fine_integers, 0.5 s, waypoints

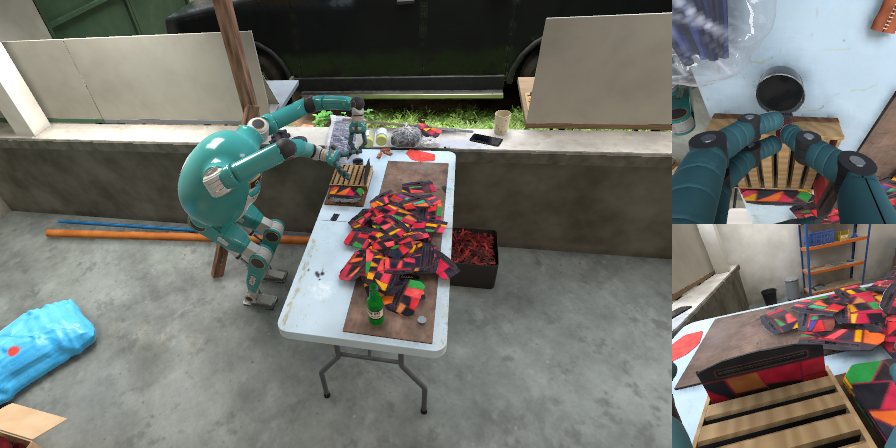R 620 148 122, 97 -11 -21, -14 -98 -11, 126, tips 0 -94 133, 12 92 134, -12 93 134. L 595 321 92, 1 -34 -94, 100 1 1, 0, tips 0 6 144, 12 -9 146, -12 -9 146. Base. Camera 1077 -1576 1312, -25 71 -66, 97 23 -11
62045,14792,12191,24239,-2818,19747,12610,0,-9432,13269,1152,9242,13430,-1152,9314,13443,59453,32105,9185,20270,20355,-3477,0,0,580,14436,1152,-866,14600,-1151,-872,14587,0,0,0

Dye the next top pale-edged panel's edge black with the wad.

57082,7560,15019,25942,-12583,12226,12610,0,-9423,13281,1152,9329,13404,-1152,9285,13408,59435,32078,9226,20273,20358,-3466,54,0,-1711,13038,1151,942,13694,-1152,926,13685,-20,-10,1
